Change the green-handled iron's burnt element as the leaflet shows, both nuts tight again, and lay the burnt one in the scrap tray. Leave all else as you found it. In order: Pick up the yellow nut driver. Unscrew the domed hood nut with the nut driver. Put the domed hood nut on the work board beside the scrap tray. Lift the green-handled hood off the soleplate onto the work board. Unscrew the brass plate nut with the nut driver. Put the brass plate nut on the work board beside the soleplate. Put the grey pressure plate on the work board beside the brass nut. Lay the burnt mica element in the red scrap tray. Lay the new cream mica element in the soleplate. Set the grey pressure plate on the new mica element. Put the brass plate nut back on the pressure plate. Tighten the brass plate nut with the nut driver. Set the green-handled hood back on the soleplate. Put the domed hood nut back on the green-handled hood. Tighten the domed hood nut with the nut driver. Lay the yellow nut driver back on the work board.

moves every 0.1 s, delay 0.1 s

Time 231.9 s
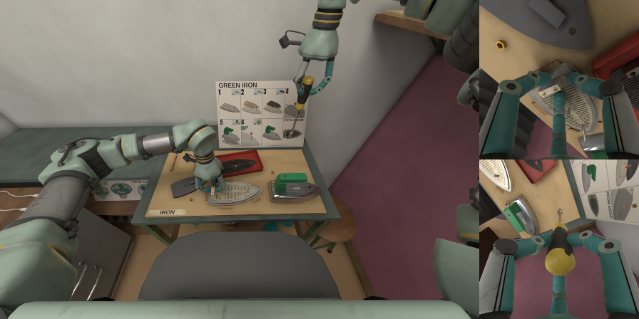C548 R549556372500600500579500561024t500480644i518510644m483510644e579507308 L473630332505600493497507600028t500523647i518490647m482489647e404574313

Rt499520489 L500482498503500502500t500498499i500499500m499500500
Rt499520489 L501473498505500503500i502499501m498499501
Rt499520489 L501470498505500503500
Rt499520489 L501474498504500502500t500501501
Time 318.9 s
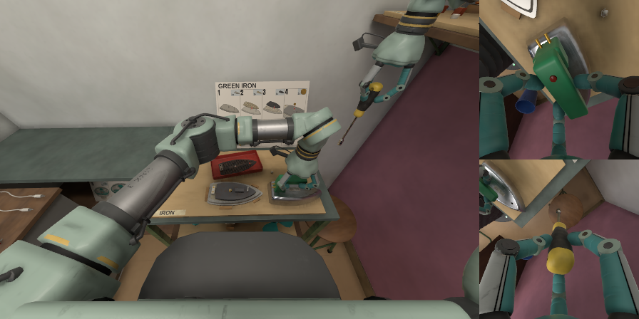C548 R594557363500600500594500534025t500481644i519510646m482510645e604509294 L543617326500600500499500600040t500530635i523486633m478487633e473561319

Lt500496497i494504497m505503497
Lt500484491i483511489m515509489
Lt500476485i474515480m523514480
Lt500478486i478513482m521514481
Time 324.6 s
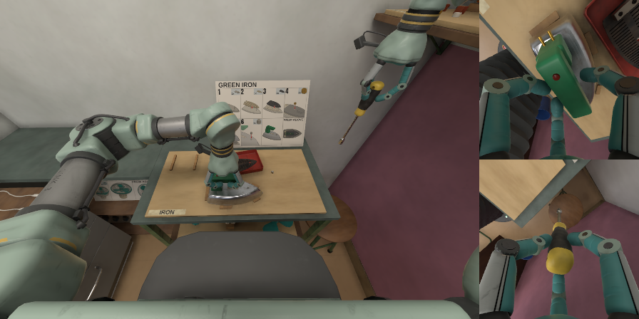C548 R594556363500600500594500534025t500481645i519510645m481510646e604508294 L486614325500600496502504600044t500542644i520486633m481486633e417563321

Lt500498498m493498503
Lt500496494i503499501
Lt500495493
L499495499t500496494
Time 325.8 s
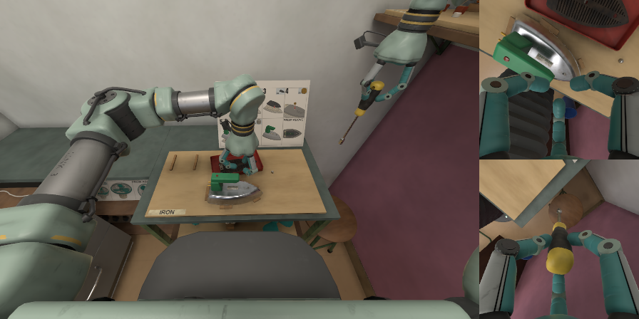C548 R595556363500600500594500534025t500481645i519510645m481510646e604508294 L502603334498600496550504587030t500524633i519489633m481489633e431549325

L550499530502549498500t500495499i497502498m503502498
L549500530502549498500t500500499i499500500m501501500
L548504529502547498500t500499499i497502498m504502498
L543512526502543498500t500500501i501500501m499500501
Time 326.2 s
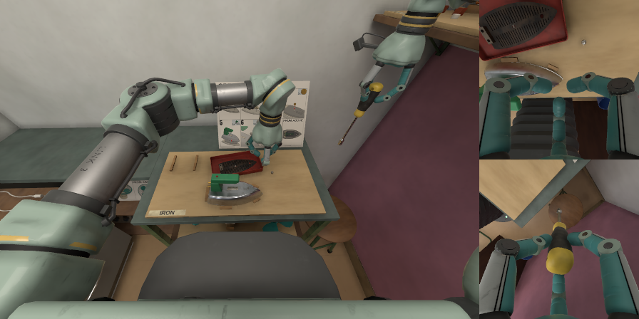C548 R594557363500600500594500534025t500481645i519510645m481510646e605509294 L521604346498600498591502541023t500521632i516490632m484491632e452545325

L532525519502532498500t500499501
L520538512501521499500m498499501
L508546505501510499500
L501547501
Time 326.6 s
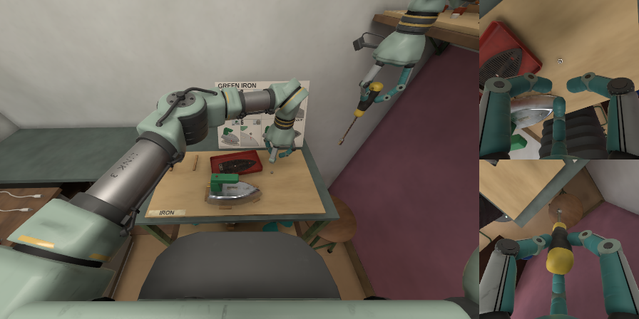C548 R594557363500600500594500534025t500481645i519510645m481510646e604509294 L532614353499600499600501504023t500520633i517491633m483491633e468548322

L498539499
L498528498
L499514498
hold
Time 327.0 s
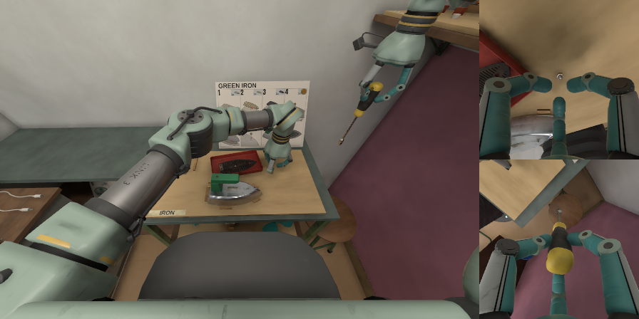C548 R594557363500600500594500534025t500481645i519510645m481510646e605508293 L532628353500600500600500502024t500520633i517491633m483490633e470558321

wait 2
Rt501521489i461483469m537484474
L499500498
L499506498500501500500
Rt501521489i462483470 L499513497
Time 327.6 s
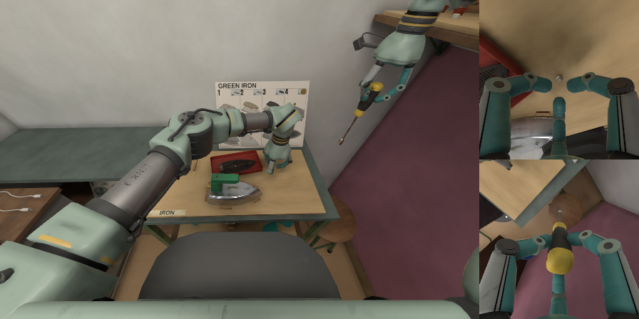C548 R594557363500600500594500534025t500481645i519510645m481510646e604509294 L532629353500600500600500503024t500520633i517491633m483490633e470559321

L499516498
L499516498e504517496
L498514498
L498512498500500499500
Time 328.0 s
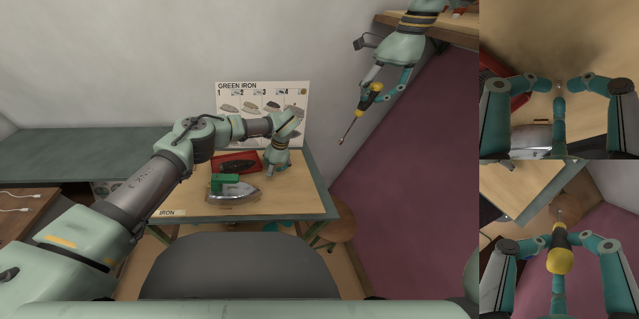C548 R594557363500600500594500534025t500481645i519510645m481510646e604508294 L533634353500600500600500502024t500520633i517491633m483490633e471563320

hold
Rt501520490
hold
Lt500495500i496502500m504502500
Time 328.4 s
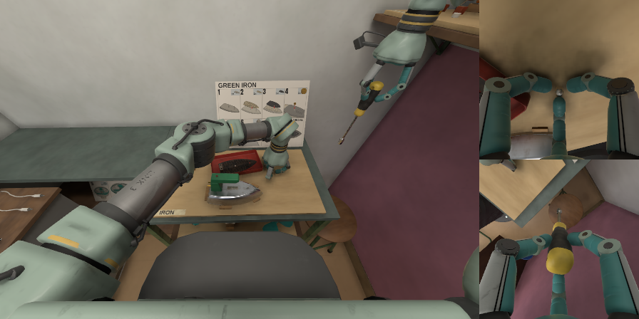C548 R594556363500600500594500534025t500481645i519510645m481510646e604508294 L533637353500600500600500502023t500520633i517491633m483490633e471565320

hold
Rt501520490i463484471m536485475 Lt500495500i496502500m504502500
Lt500496500i496502500m504502500
Lt500496500i496502500m504502500
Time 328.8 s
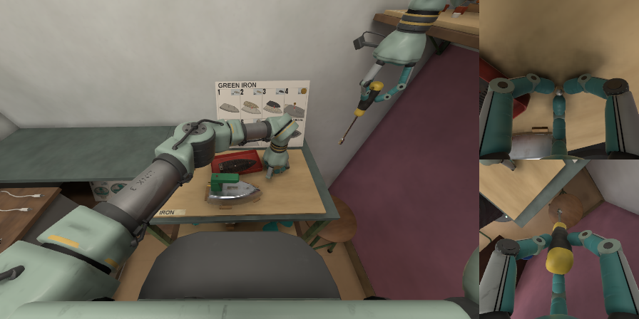C548 R594556363500600500594500534025t500481645i519510645m481510646e604508294 L533637353500600500600500502015t500515633i513492632m486492633e471565320

Lt500496500i496502500m504502500
Rt501519490i463484472m535486476 Lt500496500i496502500m504503500
Lt500500499i499501499m501501499
Lt500498498i496502497m503502497
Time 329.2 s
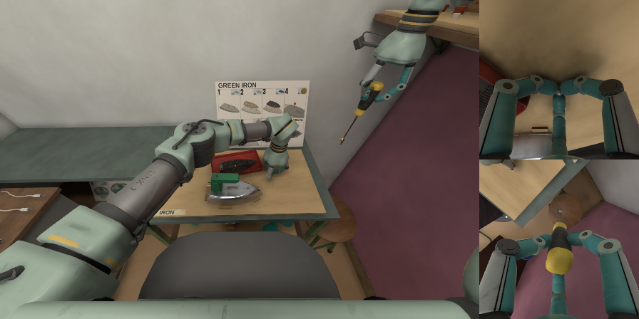C548 R594556363500600500594500534025t500481645i519510645m481510646e604508294 L533637353500600500600500502007t500511633i510494633m490494633e471565320

Lt500498497i496503496m504502496
Li496502497
hold
Lt500498499m503502498
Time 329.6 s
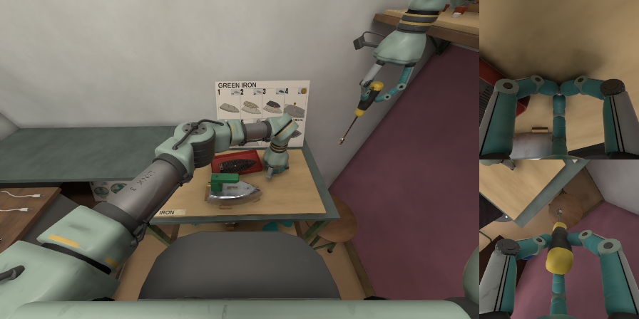C548 R594556363500600500594500534025t500481645i519510645m481510646e604508294 L533637353500600500600500502006t500511632i510495632m490494632e471565320

hold
hold
L499493499
L499488499501500500500
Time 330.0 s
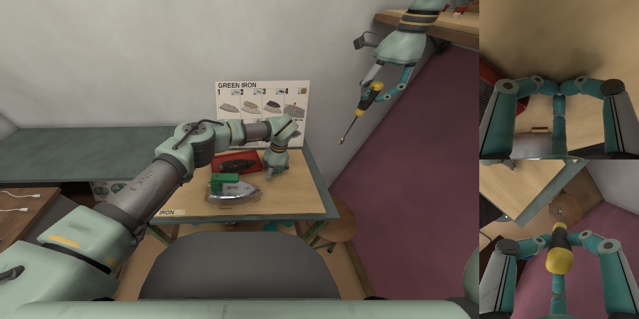C548 R594556363500600500594500534025t500481645i519510645m481510646e604508294 L533637353500600500600500502006t500511632i510495632m490495632e471565320

L499480498
L498474498
L495463495
L489457490
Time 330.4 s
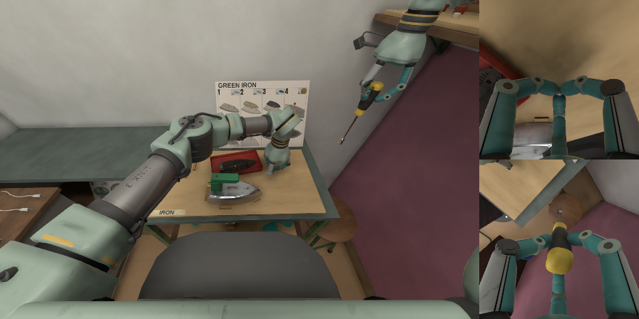C548 R594556363500600500594500534025t500481645i519510645m481510646e604508294 L533630353500600501600500502006t500511632i510495632m490495632e470561321

L477464478500501500500
L465478467
L457490460499502501500
L455495458
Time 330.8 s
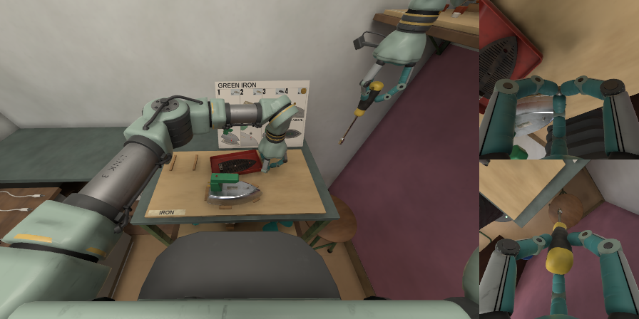C548 R594556363500600500594500534025t500481645i519510645m481510646e604508294 L524619345500600501600500501006t500511632i510495632m490495632e458553324

L457497459499502500500e455504502
L461498462
L469499469499501500500
L478499478
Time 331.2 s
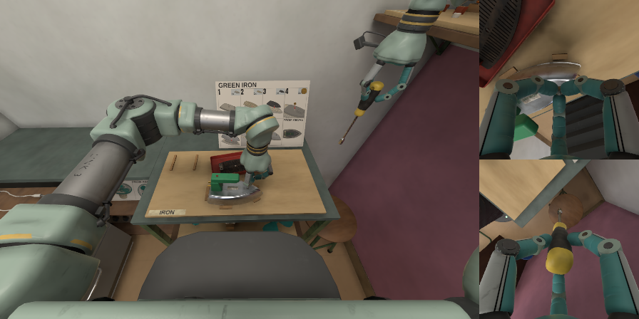C548 R594556363500600500594500534025t500481645i519510645m481510646e605508294 L509618331501600501600499499006t500511632i510495632m490495632e440553325

L488499488
hold
L498499498
hold
hold
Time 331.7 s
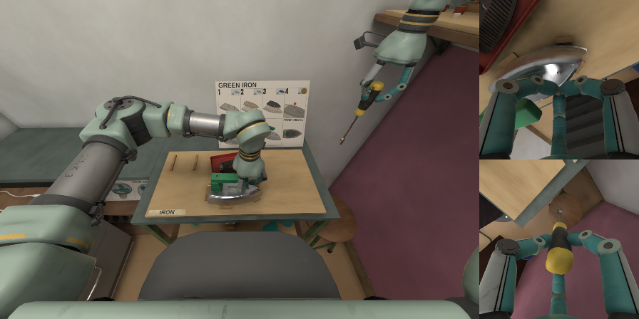C548 R594556363500600500594500534025t500481645i519510645m481510646e604508294 L505618327500600500600500498006t500511632i510495632m490495632e434553325

L501506502500501500500
L502512505
L502517504
L501516502
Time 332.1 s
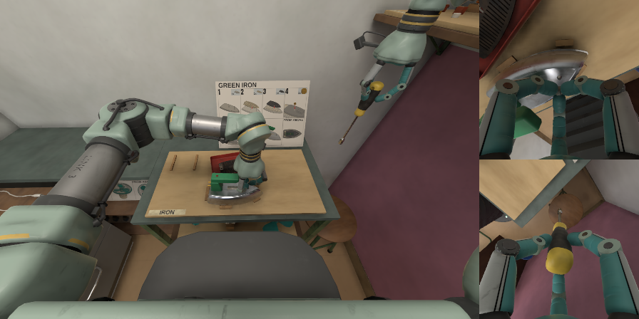C548 R594556363500600500594500534025t500481645i519510645m481510646e605508294 L505621328500600500600500497006t500511632i510495632m490495632e435554325

L500511499
hold
hold
hold
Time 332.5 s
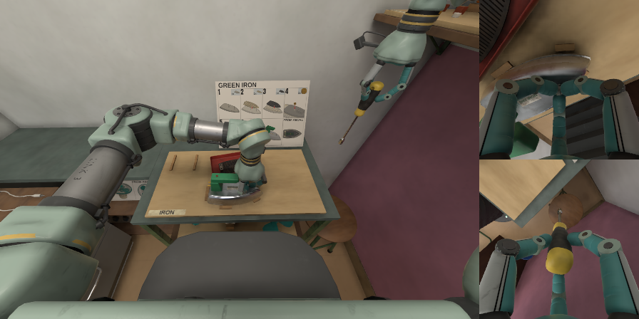C548 R594556363500600500594500534025t500481645i519510645m481510646e604508294 L506625328500600500600500497006t500511632i510495632m490495632e436557325

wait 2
L499499499
L499500499
L499501499
L499501499
L499501499
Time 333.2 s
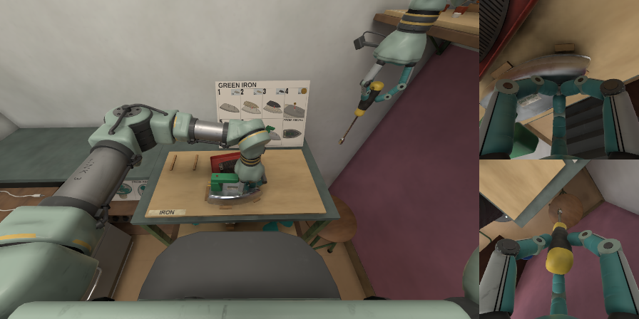C548 R594556363500600500594500534025t500481645i519510645m481510646e604508294 L506625328500600500600500497006t500511632i510495632m490495632e436557325

L499501499
hold
L499501499
hold
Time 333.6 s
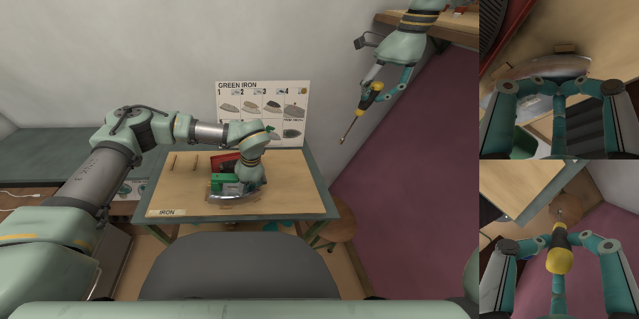C548 R594556363500600500594500534025t500481645i519510645m481510646e604508294 L506626328500600500600500497006t500511632i509495632m490495632e436558325

hold
hold
R489498495500494500500 Lt500499499i499501499m502501499
R477498490500488500500 L499497499t500499500i499500500m501500500
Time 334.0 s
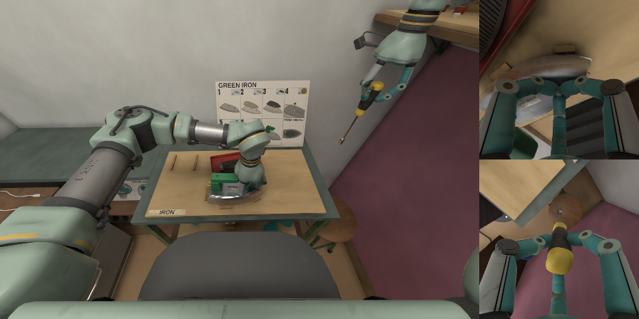C548 R594556363500600500594500534025t500481645i519510645m481510646e604508294 L506626328500600500600500497006t500511632i509495632m490495632e436558325

R462498484500481500500 L499486499t500502500i501499500m499499500
R452498480500476500500 L498473499t500503500i503499500m498499500
R444498476500471500500 L497456499t500505500i504498500m496498500
R440497475501469501500 L493446500502500500500i504498500
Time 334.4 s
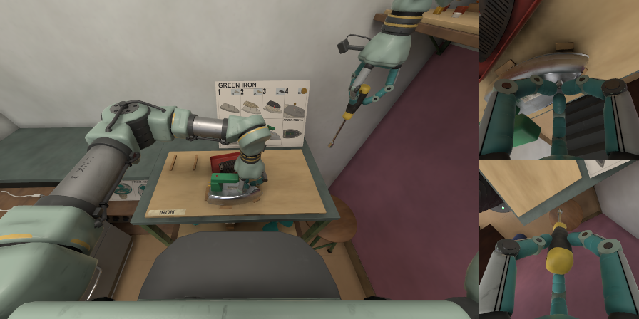C548 R580556358500600500582500557025t500481645i519510645m481510646e605507292 L506620328500600500600500497010t500513632i511494632m489494632e436555325

R437498474500468501500 L480445503505500500500t500511501i510494501m490494501
R437498475500468501500 L464453507508499500500t500512501i511493501m489494501e466470493
R437498475500468500500 L450467512512499499500t500510500m491495500e449477488
R437498475500468500500 L441478514514499499500i505497500m495497500e442485484
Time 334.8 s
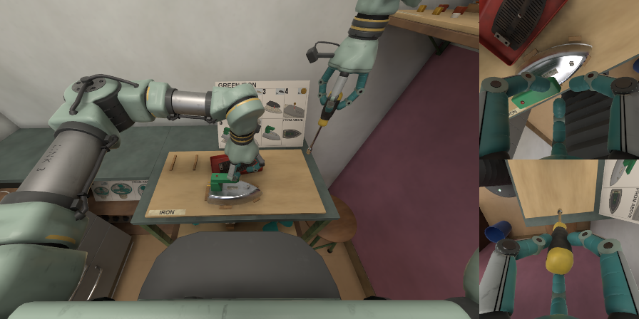C548 R558556349500600500553500585025t500481645i519510645m481510646e601505293 L497602331500600507600500498033t500525633i521488633m479488633e429542324

R437499475500468500500 L438485515515499499500
R438498475500468501500 L437486514515498499500
R439498475500468501500 L438487514515498499500
R440499475500468501500 L439487514515498500500
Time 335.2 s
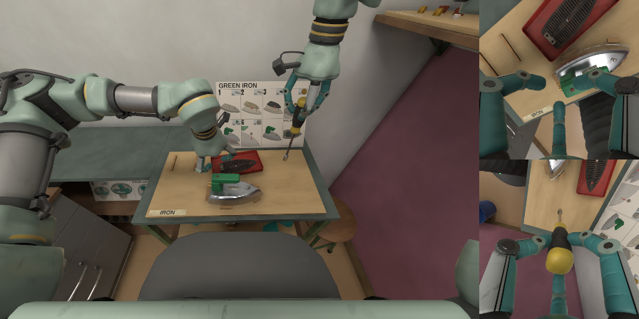C548 R535556341500600501514499599025t500481645i519510645m481510646e593502298 L475597337502596526600498499040t500528632i524486633m476486633e407537317

R443500476499470500500 L441488514515499500500
R448502478500472500500 L445488514514499500500
R459510483500479500500 L456490510511499500500
R472518487500485501500 L470493507508499500500
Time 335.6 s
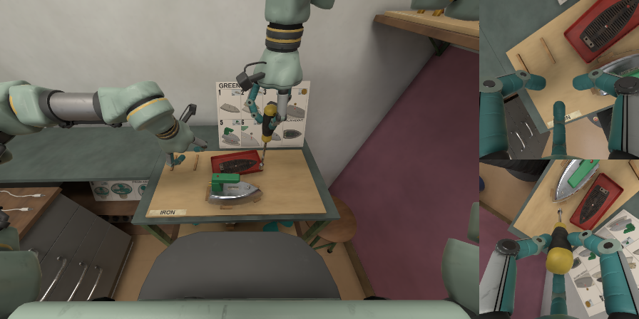C548 R515557333500600500476500597025t500481645i519510645m481510646e580500303 L454592344502590544600497500040t500528632i524486633m476486633e386536304

R487526493500492501500 L486496503
R497530497
R501529499 L501498500
R501524499
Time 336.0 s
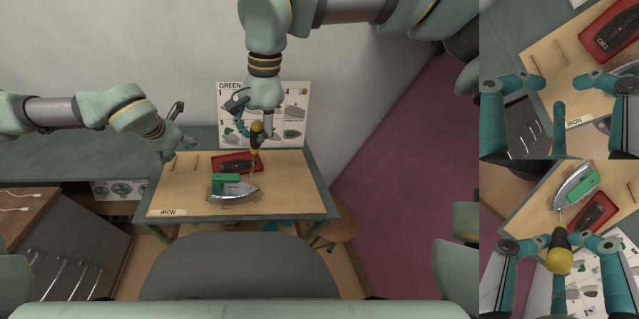C548 R509567331500600500466500594025t500481645i519510645m481510646e576504308 L448591345502588548600497501040t500528632i524486633m476486633e380537298

R500514498
hold
hold
hold
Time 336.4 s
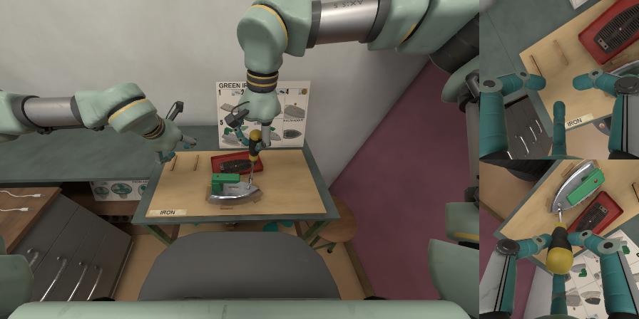C548 R509572330500600500467500594025t500481645i519510645m481510646e576508310 L448591345502588548600497501040t500528632i524486633m476486633e379537297

hold
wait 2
L502499499
L504499499
hold
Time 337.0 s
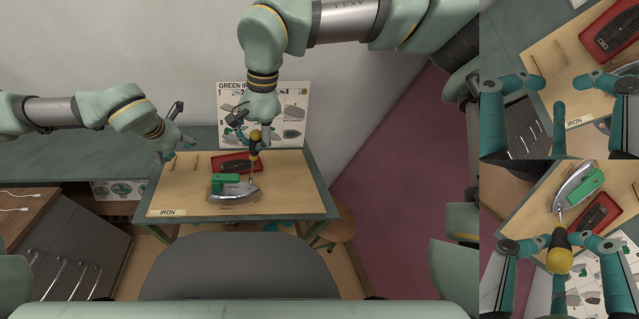C548 R509572330500600500467500594025t500481645i519510645m481510646e576508310 L448591345502588548600497501040t500528632i524486633m476486633e379537297

hold
hold
R501499498
R499501496t501519490
R498504493
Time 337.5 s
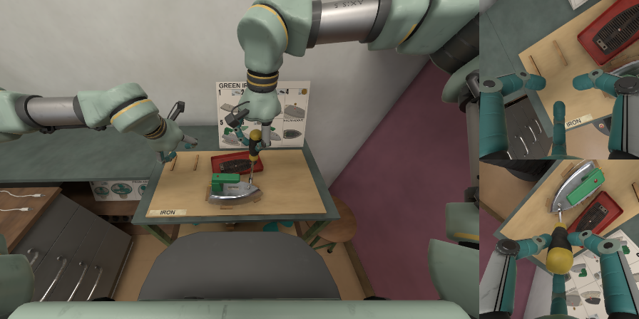C548 R509572330500600500467500594025t500481645i519510645m481510646e576508310 L449591345502588548600497501040t500528632i524486633m476486633e380537298

R497506492
R498506493
R499506495
R500506497500503500500
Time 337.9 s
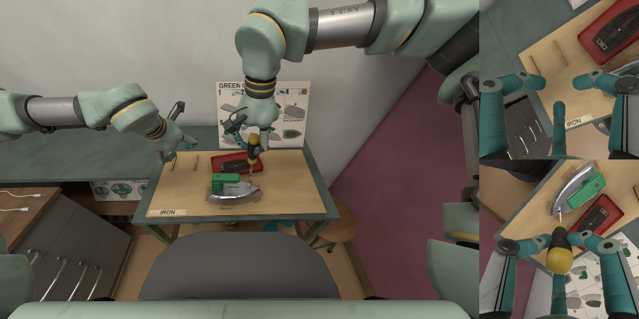C548 R508575328500600500467500594025t500481645i519510645m481510646e576509311 L449591345502588548600497501040t500528632i524486633m476486633e380537298

R500504498500523500500
R500501498500546500500
R500500497500562500500
R500500497500566500500
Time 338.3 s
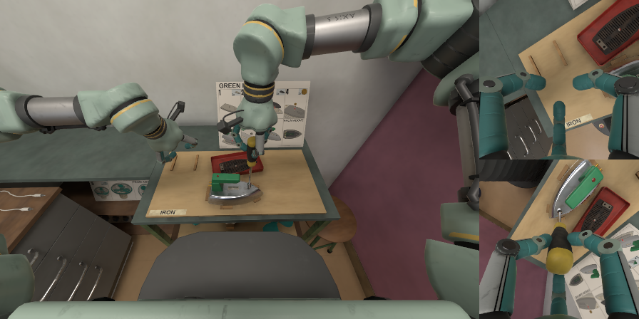C548 R507576328500600501492499600025t500481645i519510645m481510646e575510312 L449591345502588548600497501040t500528632i524486633m476486633e380537298

R499500498500567500500
R499500498500567500500
R499500499500567500500
R499500499500567500500
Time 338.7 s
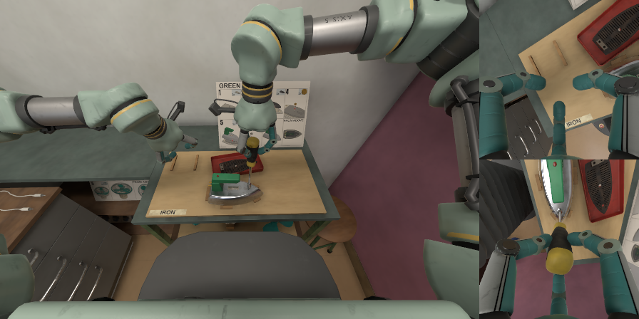C548 R507576327500600500569499572025t500481645i519510645m481510646e575511312 L449591346502588548600497501040t500528632i524486633m476486633e380537298

R500500500500567500500
R500500500500567500500e497502502
R500500500500567500500
R500500500500567500500
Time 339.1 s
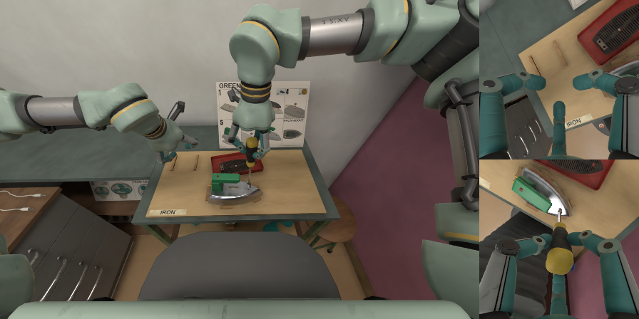C548 R506576328501600500600499496025t500481645i519510645m481510646e574512313 L449591345502588548600497501040t500528632i524486633m476486633e380537298

R501501501500567500500
R501501501500567500500
R502500501500567499500
R502501501500567500500
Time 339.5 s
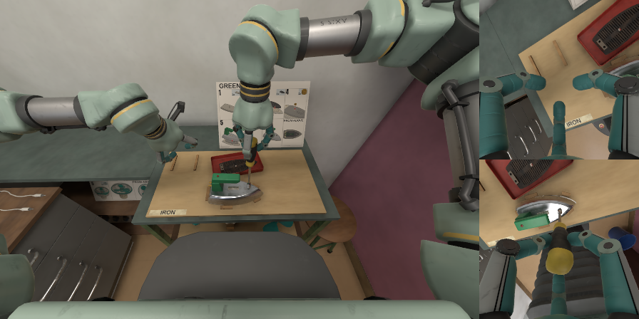C548 R506576328500600500562500422025t500481645i519510645m481510646e574513313 L449591345502588548600497501040t500528632i524486633m476486633e380537298

R502501501500567500500
R503501500500567500500
R504502500499567500500
R504502499500566500500
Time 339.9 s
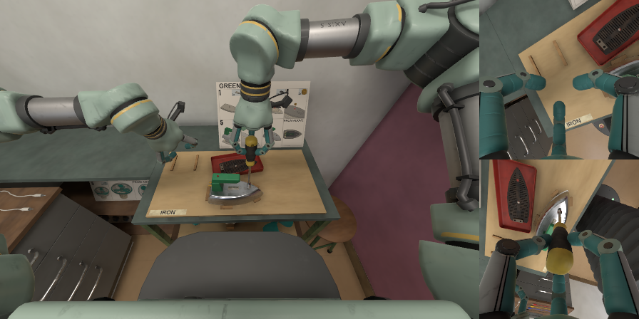C548 R506576329500600499482499402025t500481645i519510645m481510646e575515314 L449591345502588548600497501040t500528632i524486633m476486633e380537298

R504503499500566500500
R503503498500567499500
R503504498499567500500t501519490m536486475
R503504498499563500500
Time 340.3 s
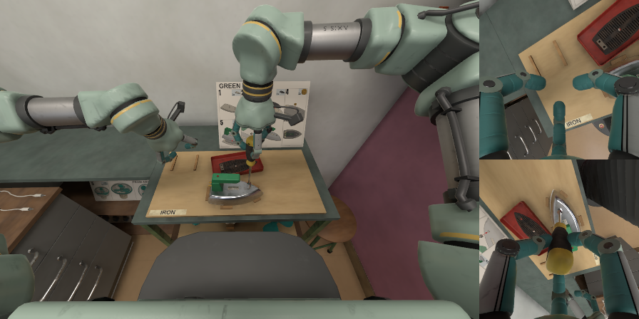C548 R507577329500600500414500448025t500481645i519510645m481510646e576517315 L449591346502588548600497501040t500528632i524486633m476486633e380537298

R503504498499543500500
hold
hold
R502504499500501500500
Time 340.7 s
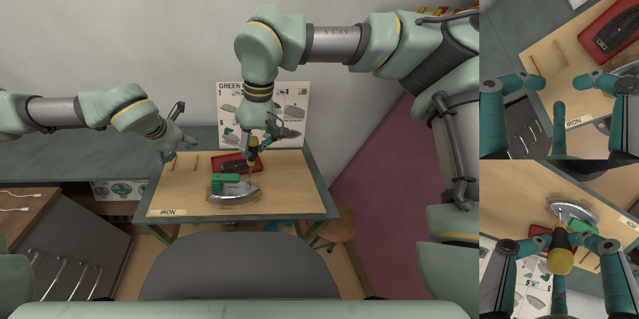C548 R507577329499600500400499505025t500481645i519510645m482510645e577519316 L449591346502588548600497501040t500528632i524486633m476486633e380537298

hold
hold
R501496498
R501489499499496500500
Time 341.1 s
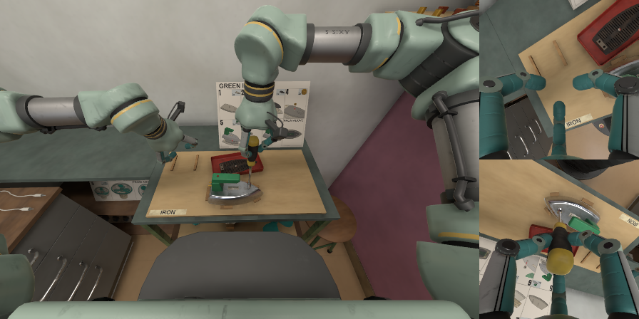C548 R507577329499600500400499506025t500481645i519510645m482510646e577519316 L449591346502588548600497501040t500528632i524486633m476486633e380537298

R500488499500476500500
R499491499500454500500
R499497499500440500500
R499498499500436501500
